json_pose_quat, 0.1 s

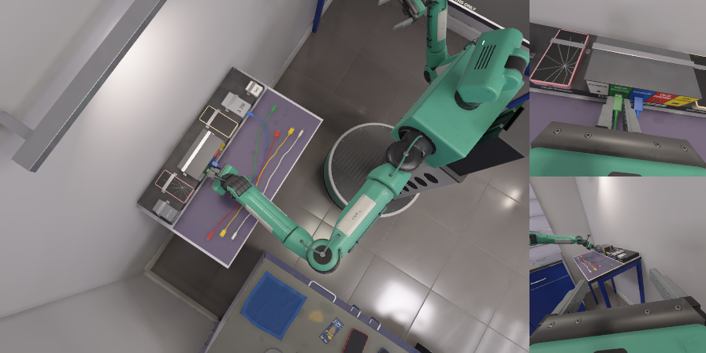R 439 -225 1055, 40 92 -7, 92 -40 -2, 110. L 566 680 911, 71 10 -69, 14 -99 0, 16. Base. Camera 244 712 2238, 11 -12 -99, -75 -66 -1
{"right": {"position": [0.439, -0.225, 1.055], "rotation": [0.379, -0.615, -0.397, -0.566], "gripper": 0.110}, "left": {"position": [0.566, 0.680, 0.911], "rotation": [0.029, -0.918, -0.065, -0.391], "gripper": 0.016}, "base": [0.000, 0.000, 0.000]}

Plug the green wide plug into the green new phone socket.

{"right": {"position": [0.440, -0.225, 1.055]}, "left": {"position": [0.576, 0.682, 0.911], "rotation": [0.030, -0.916, -0.065, -0.395], "gripper": 0.000}}
